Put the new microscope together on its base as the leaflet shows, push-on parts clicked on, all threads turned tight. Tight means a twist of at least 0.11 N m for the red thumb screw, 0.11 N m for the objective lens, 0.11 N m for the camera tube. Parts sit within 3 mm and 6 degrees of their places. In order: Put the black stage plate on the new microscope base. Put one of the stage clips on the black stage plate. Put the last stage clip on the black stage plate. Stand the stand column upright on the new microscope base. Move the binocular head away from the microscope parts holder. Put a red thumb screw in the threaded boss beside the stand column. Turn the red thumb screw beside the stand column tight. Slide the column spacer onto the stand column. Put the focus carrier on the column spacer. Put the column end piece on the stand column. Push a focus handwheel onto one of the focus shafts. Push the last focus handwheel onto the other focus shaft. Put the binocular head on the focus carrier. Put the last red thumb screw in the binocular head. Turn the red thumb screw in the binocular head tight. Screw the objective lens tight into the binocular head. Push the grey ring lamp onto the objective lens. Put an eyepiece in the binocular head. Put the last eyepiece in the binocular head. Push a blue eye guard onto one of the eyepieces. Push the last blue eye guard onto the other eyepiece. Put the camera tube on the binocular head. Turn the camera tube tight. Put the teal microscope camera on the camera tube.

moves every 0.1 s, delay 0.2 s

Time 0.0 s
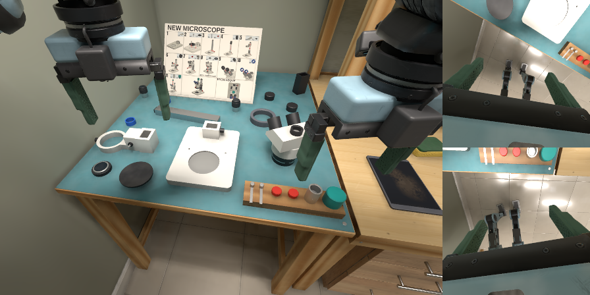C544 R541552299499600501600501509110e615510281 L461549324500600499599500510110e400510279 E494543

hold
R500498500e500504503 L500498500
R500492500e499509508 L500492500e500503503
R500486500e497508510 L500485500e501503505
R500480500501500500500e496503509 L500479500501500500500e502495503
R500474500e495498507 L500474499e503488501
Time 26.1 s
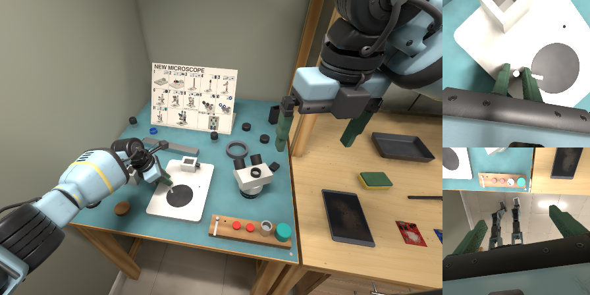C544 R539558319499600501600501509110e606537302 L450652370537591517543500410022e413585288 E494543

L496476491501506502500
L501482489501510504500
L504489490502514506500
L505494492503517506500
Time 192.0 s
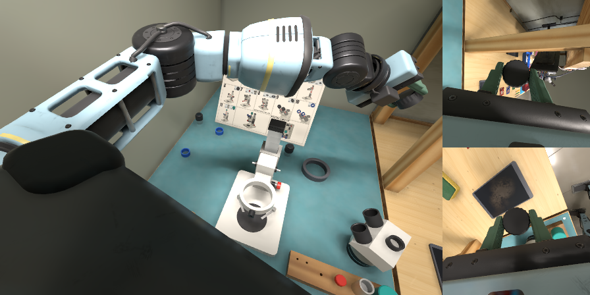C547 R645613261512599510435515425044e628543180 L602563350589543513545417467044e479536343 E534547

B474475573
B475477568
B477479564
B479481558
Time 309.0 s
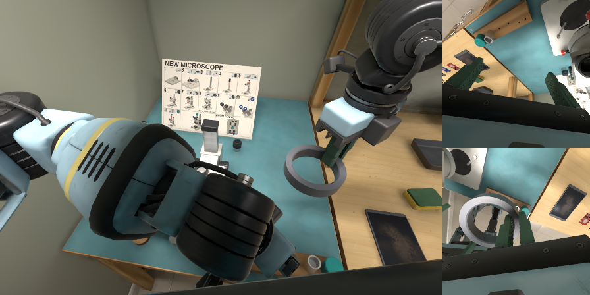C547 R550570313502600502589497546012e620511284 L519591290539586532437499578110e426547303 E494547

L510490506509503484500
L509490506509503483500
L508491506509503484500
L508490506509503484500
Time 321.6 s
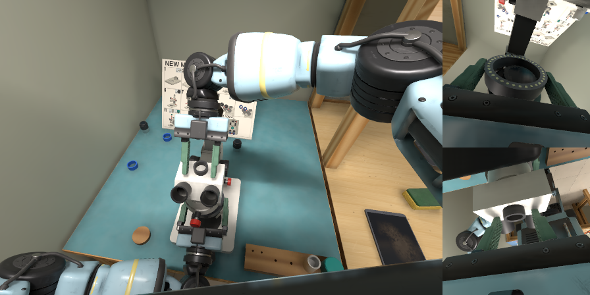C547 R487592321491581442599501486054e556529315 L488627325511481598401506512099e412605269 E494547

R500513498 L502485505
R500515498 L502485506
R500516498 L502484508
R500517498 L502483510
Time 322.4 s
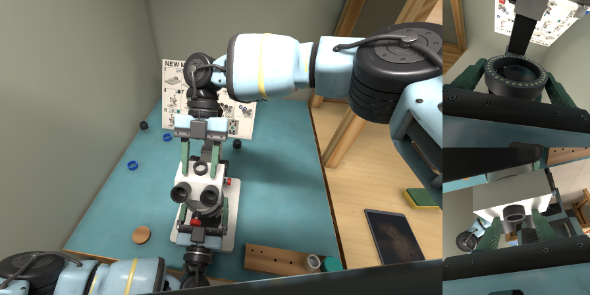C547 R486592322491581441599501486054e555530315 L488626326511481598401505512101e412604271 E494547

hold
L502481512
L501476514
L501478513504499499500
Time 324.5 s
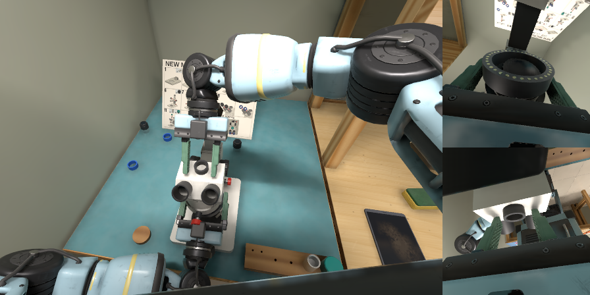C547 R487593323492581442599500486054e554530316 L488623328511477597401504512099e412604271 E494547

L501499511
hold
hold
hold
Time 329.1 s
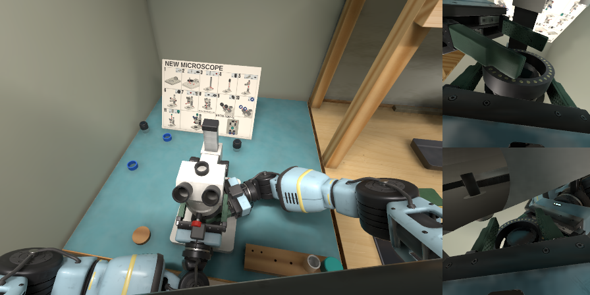C547 R484637322407502464536503407066e579589299 L488625326512482598401499512099e411604271 E494547

L499505497496500504500
L500504497497500503500
L500502499498500502500
L500501500
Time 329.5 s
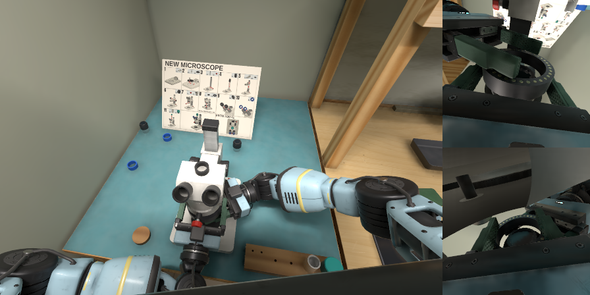C547 R484637322406501465535503407066e579589299 L488628325513489599401494512099e409603270 E494547

hold
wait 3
R500498499
hold
hold
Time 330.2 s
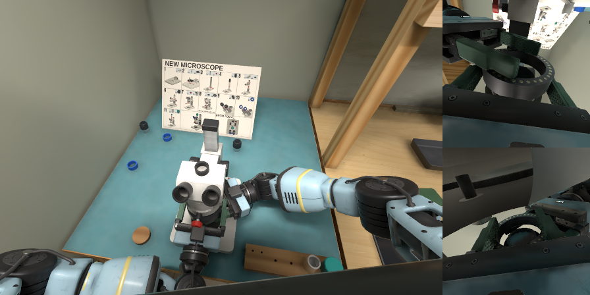C547 R484637322406501465535503407066e579588299 L488628325513490599401493512099e409603270 E494547

hold
L499500500500500500511
hold
hold
hold
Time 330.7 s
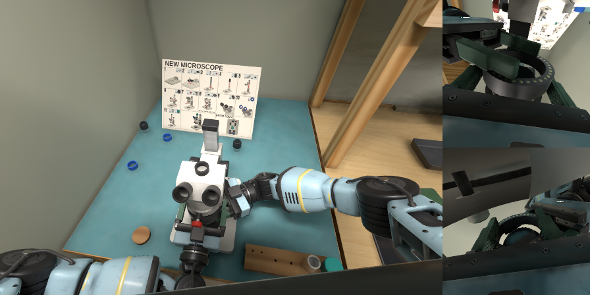C547 R484636322407501464536503407066e579588299 L487628325513490599401493513109e409603270 E494547

R500500500 L500500495
L498502483
L496503471
L495504463e495507487
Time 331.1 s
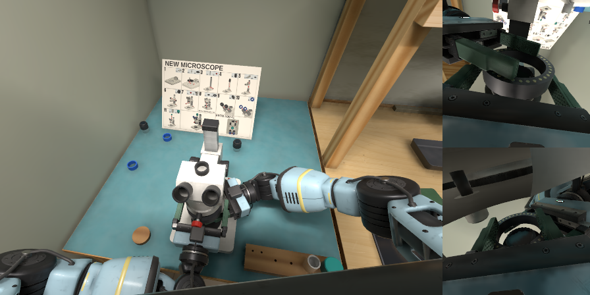C547 R484636322406501465535503407066e579588299 L487628323513490599401493513110e408604269 E494547

L496506464497500500500e495506488
L499509475491500500500
L501510487485500500500
L501506493482500500500
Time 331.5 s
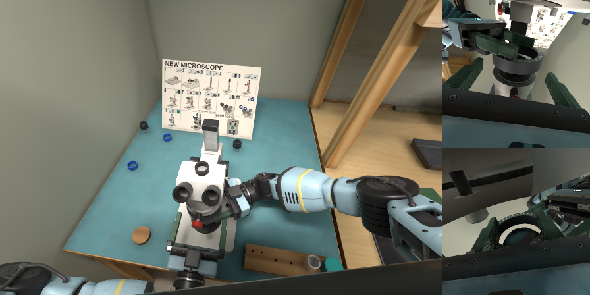C547 R484636322406501465535503407066e579588300 L485631309514494599401494513110e406607264 E494547

L502502493482501500500
L502498493482501500500
L502495493481500499500
L503493493481500499500e498495507
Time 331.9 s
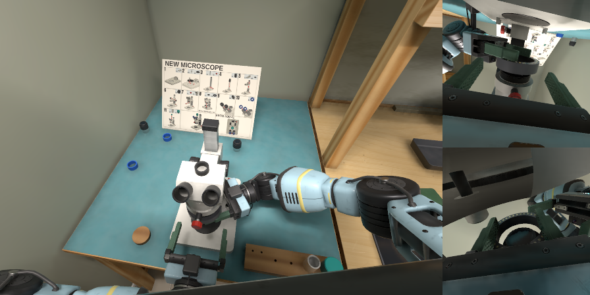C547 R484636322406501465535503407066e580588299 L486633305514520597401497515110e403606263 E494547

L503491493481500499500
L503489493481501499500
L502488492481501498500
L502487491481501498500
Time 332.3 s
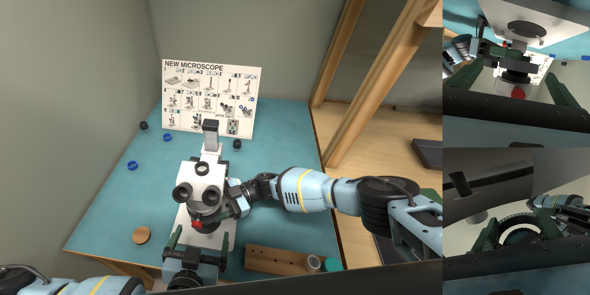C547 R484636322406501465535503407066e580588299 L487629302515547587401503515110e402604265 E494547

L502486491481501499500
L503484491481501499500
L503483491481501498500
L503482491481501498500
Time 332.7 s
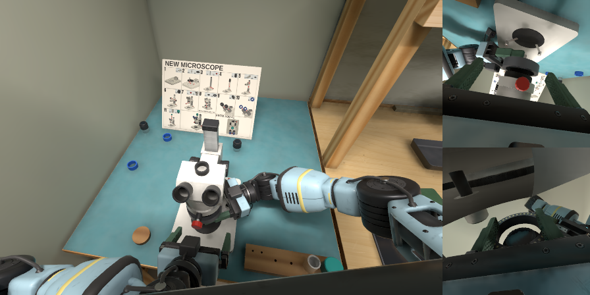C547 R484636322406501465535503407066e580588299 L488623298517569570402509515110e404602269 E494547

L503481490481501498500
L503478490481501499500e512489518
L504474491481501499500e511478527
L505468492481502499500e509469532
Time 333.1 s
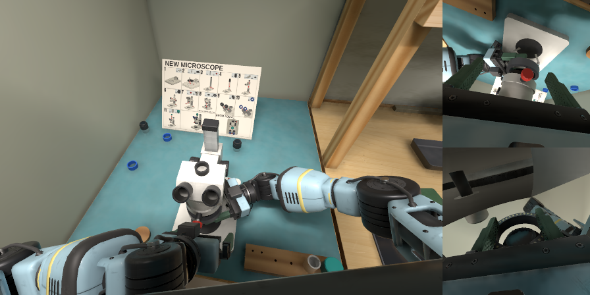C547 R484636322406501465535503407066e580588300 L489613294521587544402517512110e409599275 E494547

L505463494485502499500e508461535
L505458499493502501500e507450537
L503461505501501503500e505446533
L503468510509501503500e504450524
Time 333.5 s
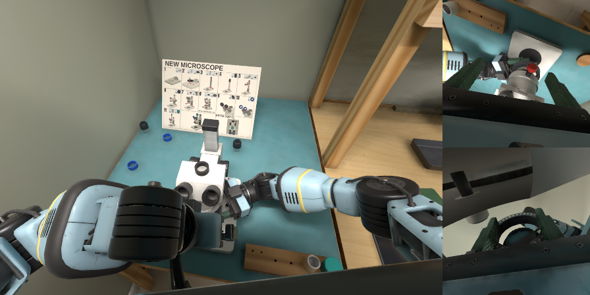C547 R484636322406501465535503407066e580589299 L491600292522594526403520511110e413582290 E494547

L502475514515500504500e503454518
L500479517517500505500e502453515
L499483521515501505500e498452511
L498488526510501506500e494454506
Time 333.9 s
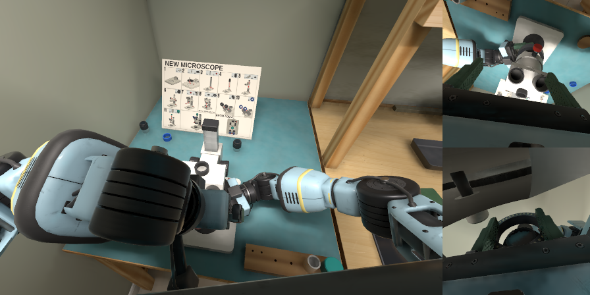C547 R484636322406501465535503407066e579588300 L492585298516588544402511515110e414560299 E494547

L496494529502501507500e491459501
L494502528491501506500e489476497
L493509525484500505500e491495497
L493511521482500504500
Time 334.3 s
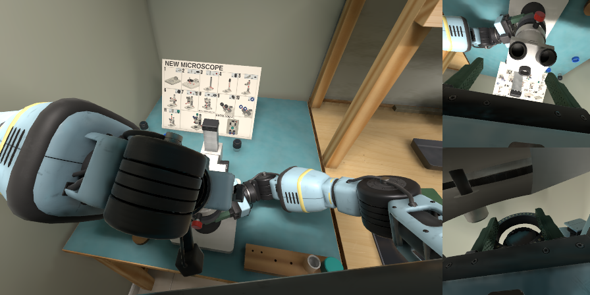C547 R484636322406501465535503407066e579588300 L491582308510587549401502516110e411544300 E494547

L494512517482500503500
L495512514482500503500
L496511512483500503500
L497509510485500502500
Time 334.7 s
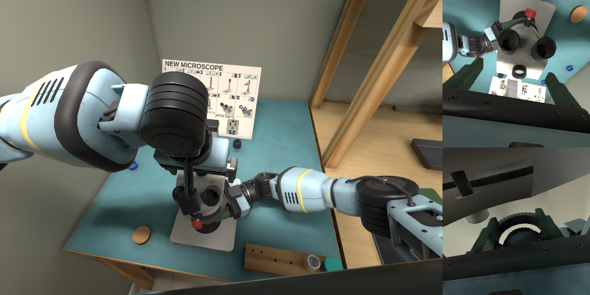C547 R484637322406501465535503407066e579589300 L488587317504597523401500516110e410546300 E494547

L497506507490500501500
L498503503495500501500
hold
hold
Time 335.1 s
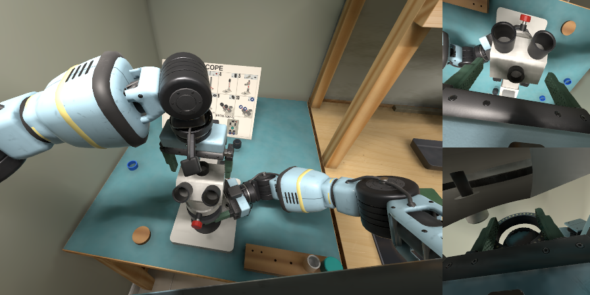C547 R484637322406501465535503407066e579589299 L487591321501600504401500516110e412548300 E494547

R500498500 L500500499500500500460
R500496499 L500500500500500500460
R501495499 L500500500500499500460
R501495500 L500501500500499500464
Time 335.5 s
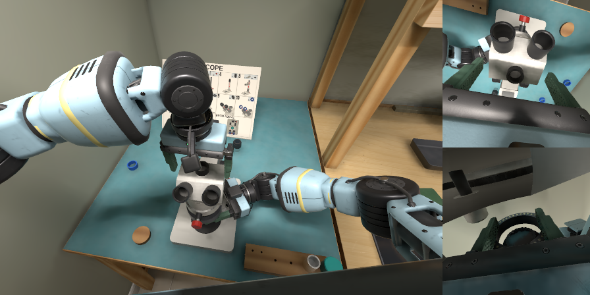C547 R484636322406501465535503407066e580588300 L487591321501600503401500516090e413548300 E494547

R500494500 L500507501500498500500
R500494500 L500513503500496501500
R500494500 L499515503
R500494500 L500512501500499500500
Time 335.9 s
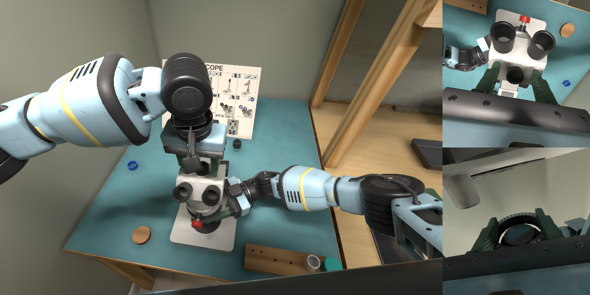C547 R484634322406501465535503407066e582587300 L487593321500600503401500514054e413550300 E494547

R500494500 L500507500
R500495499
R498497499
R496499499
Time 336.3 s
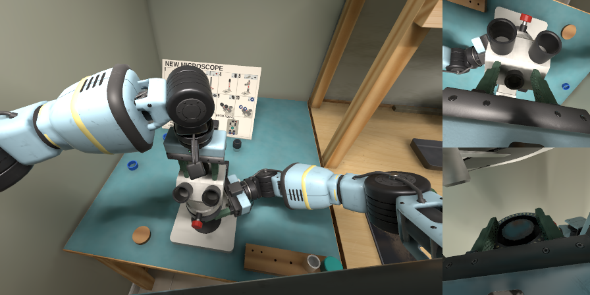C547 R484631322406502465535503407066e583586301 L487597322500600503401499512054e413551301 E494547

R494499499
R494500499
R496500499
hold
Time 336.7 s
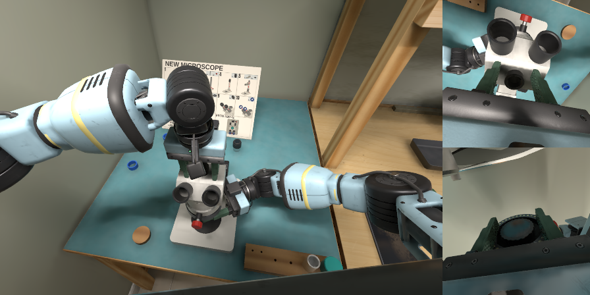C547 R482631321406501465535503407066e582586301 L487597322500600503401499512054e413551300 E494547

hold
hold
R500498500 L500508500
R500496500 L500511500
R500495500 L500514500
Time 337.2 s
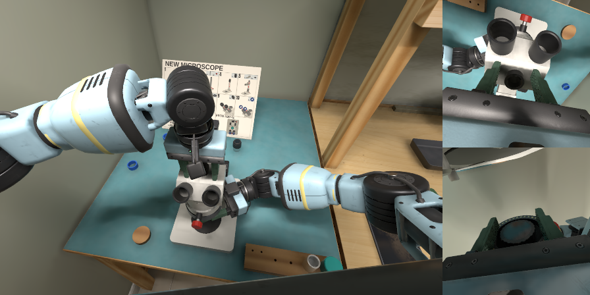C547 R482631321406501465535503407066e582586301 L487597322500600503401499512054e413551300 E494547

R500493500 L500516500
R500492500 L500517501
R499491500
hold
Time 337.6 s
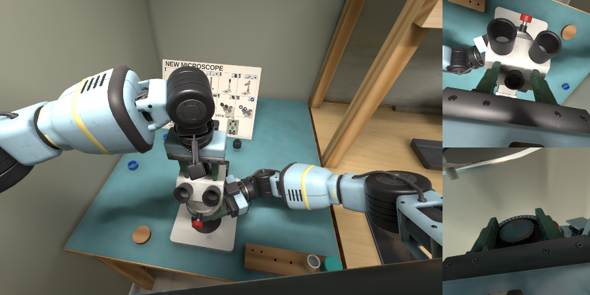C547 R482631321406502465535503406066e583586301 L487597322500600503401499512054e413551301 E494547

hold
R500488500
R500486499500499501500
R500486499502499502500
R500487499503499502500
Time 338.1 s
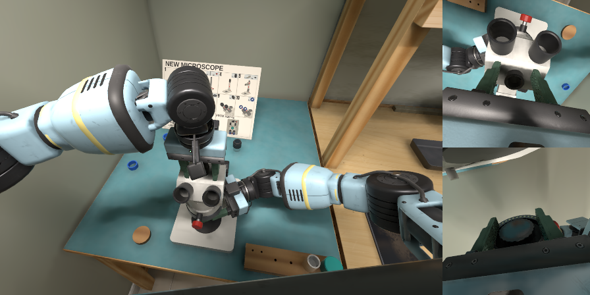C547 R482630321406503465535503406066e584585301 L487596322500600503401500512054e413551301 E494547

R500487499502499500500
R500487499500499498500
R499487499497499499500
R499486499495499502500
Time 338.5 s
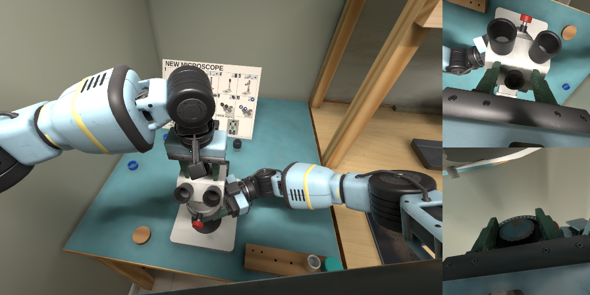C547 R483630320406505465535502406066e585584301 L487596321500600503401500512054e413551300 E494547

R499486500497499505500
R499486500499499506500 L500519500
R499487500500499503500
R499487500500499500500
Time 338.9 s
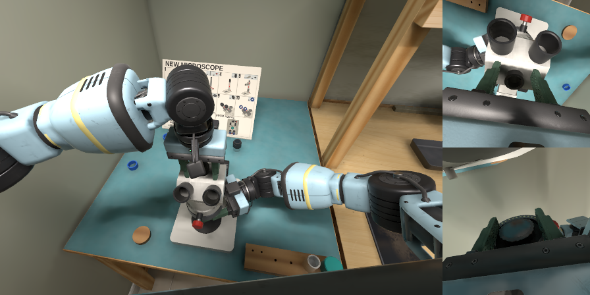C547 R482630320406501465535502406065e584586300 L487596322501600502401500512054e413551300 E494547

R499487500500499499500
hold
hold
R499489500 L500516500
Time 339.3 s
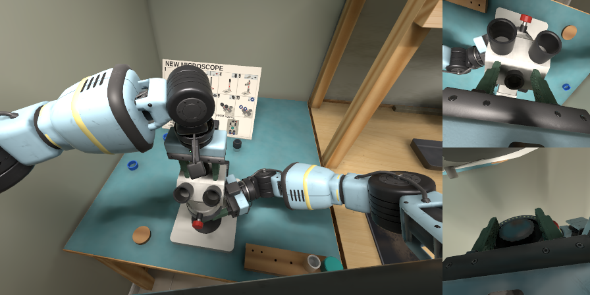C547 R482630320406503465535503406065e584585300 L487596322500600503401500512054e413551300 E494547

R499492500 L500513500
R500496500 L500510500
R500499500 L500507500
R500504500 L500504500
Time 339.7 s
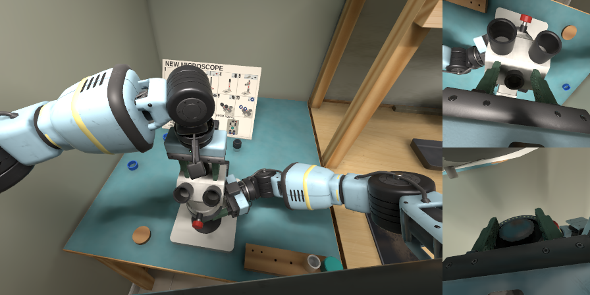C547 R482630320406502465535503406065e584586300 L487596322500600503401500512054e413551300 E494547

R501508500 L500502500
R501510500e495502501 L500501500
R501508500
hold
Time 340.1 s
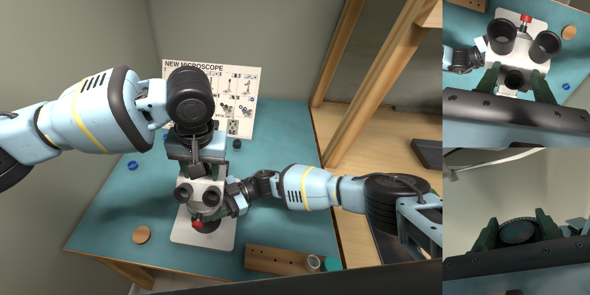C547 R482632320407502464536503407066e582587300 L487596321500600503401500512054e413551300 E494547

R500502500
hold
hold
hold
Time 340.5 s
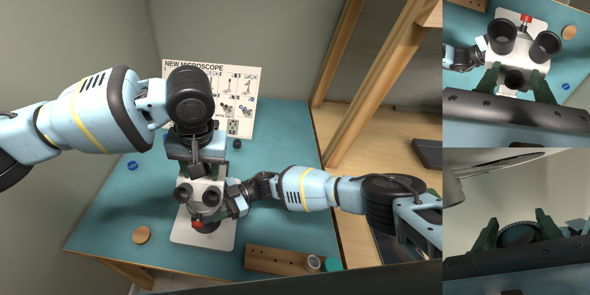C547 R482634320407502464536503407066e581587300 L487596321500600503401500512054e413551300 E494547

hold
L500502500
hold
R500501500
L500502500
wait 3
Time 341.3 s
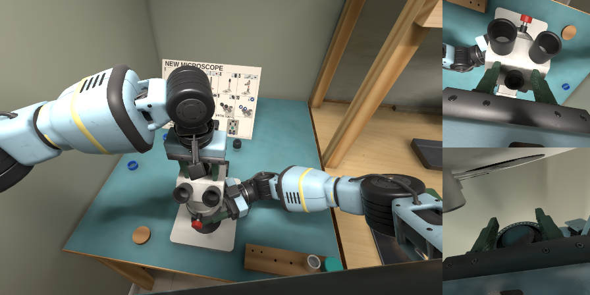C547 R482634320407502464536503407066e581587300 L487596321500600503401500512054e413551300 E494547

R502500501 L500500500
R511500505 L500491499
R522500509 L499479500501499500500
R533499513 L494470511504496501500
R539500515 L488469522506493501500
R537500517504501499500 L484476527507492501500
